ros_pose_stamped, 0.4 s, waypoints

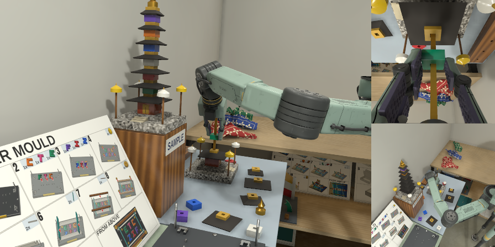R 714 -24 159, 10 -56 -82, 99 17 1, 31. Base. Camera 300 1048 427, 43 -88 -21, -89 -45 5
pose: {position: {x: 0.7136, y: -0.0242, z: 0.1589}, orientation: {x: 0.617, y: 0.729, z: -0.189, w: 0.230}}
gripper: {position: 0.0308}
base: {forward: 0.0000, left: 0.0000, turn_left: 0.000}

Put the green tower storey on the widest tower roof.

pose: {position: {x: 0.7137, y: -0.0243, z: 0.1202}, orientation: {x: 0.618, y: 0.729, z: -0.189, w: 0.228}}
gripper: {position: 0.0213}
base: {forward: 0.0000, left: 0.0001, turn_left: 0.000}
